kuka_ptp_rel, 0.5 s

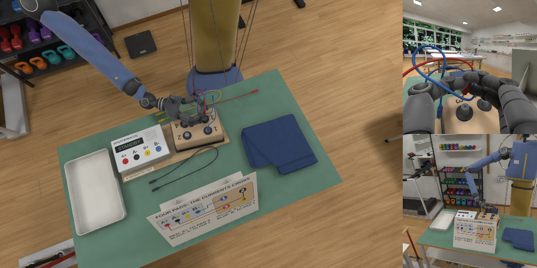R joints 46 61 -94 103 17 33 142, 665 -146 181, 32 95 -2, 95 -32 4, 0, tips 0 -15 159, 15 -4 156, -15 8 162. Torso joints 928. Base. Camera 1032 -166 1047, -30 0 -95, 9 100 -3

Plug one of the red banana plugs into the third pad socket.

PTP_REL {A1 -0.72, A2 -0.50, A3 0.27, A4 -0.89, A5 0.53, A6 0.67, A7 0.19}
